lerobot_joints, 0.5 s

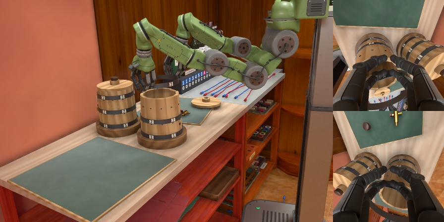R joints -38 34 74 16 44 -135 -80, 566 144 275, 29 8 -95, -93 25 -27, 5, tips 18 -10 147, 18 11 147, -18 10 147, -18 -11 147. L joints 25 41 59 24 93 -163 -138, 624 372 275, 20 -23 -95, 93 -25 25, 5, tips 19 10 146, 18 -10 147, -18 -11 146, -18 10 147. Torso joints 709. Base. Camera 88 1606 643, 31 -89 -34, -95 -32 -5
{"right_j1.pos": -38.0, "right_j2.pos": 33.5, "right_j3.pos": 73.6, "right_j4.pos": 16.1, "right_j5.pos": 43.6, "right_j6.pos": -135.5, "right_j7.pos": -80.2, "right_grip.pos": 4, "right_thumb_x.pos": 18.4, "right_thumb_y.pos": -10.2, "right_thumb_z.pos": 146.9, "right_index_x.pos": 18.4, "right_index_y.pos": 10.8, "right_index_z.pos": 146.5, "right_middle_x.pos": -18.4, "right_middle_y.pos": 9.7, "right_middle_z.pos": 146.7, "right_ring_x.pos": -18.4, "right_ring_y.pos": -11.4, "right_ring_z.pos": 146.8, "left_j1.pos": 25.0, "left_j2.pos": 41.4, "left_j3.pos": 59.3, "left_j4.pos": 23.6, "left_j5.pos": 92.8, "left_j6.pos": -163.2, "left_j7.pos": -138.0, "left_grip.pos": 4, "left_thumb_x.pos": 18.8, "left_thumb_y.pos": 10.3, "left_thumb_z.pos": 146.4, "left_index_x.pos": 18.4, "left_index_y.pos": -10.3, "left_index_z.pos": 146.6, "left_middle_x.pos": -18.4, "left_middle_y.pos": -10.6, "left_middle_z.pos": 146.0, "left_ring_x.pos": -18.4, "left_ring_y.pos": 10.4, "left_ring_z.pos": 146.7, "t1.pos": 709.2, "forward.pos": 0.0, "left.pos": 0.0, "turn_left.pos": 0.0}

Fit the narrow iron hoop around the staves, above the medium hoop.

{"right_j1.pos": -42.5, "right_j2.pos": 33.8, "right_j3.pos": 71.1, "right_j4.pos": 16.6, "right_j5.pos": 40.6, "right_j6.pos": -132.6, "right_j7.pos": -75.7, "right_grip.pos": 4, "right_thumb_x.pos": 18.4, "right_thumb_y.pos": -10.3, "right_thumb_z.pos": 146.9, "right_index_x.pos": 18.4, "right_index_y.pos": 10.6, "right_index_z.pos": 147.1, "right_middle_x.pos": -18.4, "right_middle_y.pos": 11.4, "right_middle_z.pos": 146.7, "right_ring_x.pos": -18.4, "right_ring_y.pos": -9.6, "right_ring_z.pos": 146.6, "left_j1.pos": 28.3, "left_j2.pos": 41.1, "left_j3.pos": 56.6, "left_j4.pos": 25.0, "left_j5.pos": 94.2, "left_j6.pos": -163.6, "left_j7.pos": -142.8, "left_grip.pos": 4, "left_thumb_x.pos": 18.8, "left_thumb_y.pos": 10.3, "left_thumb_z.pos": 145.8, "left_index_x.pos": 18.4, "left_index_y.pos": -10.6, "left_index_z.pos": 146.1, "left_middle_x.pos": -18.4, "left_middle_y.pos": -9.6, "left_middle_z.pos": 146.9, "left_ring_x.pos": -18.4, "left_ring_y.pos": 9.9, "left_ring_z.pos": 146.5, "t1.pos": 709.9, "forward.pos": 0.0, "left.pos": 0.0, "turn_left.pos": 0.0}
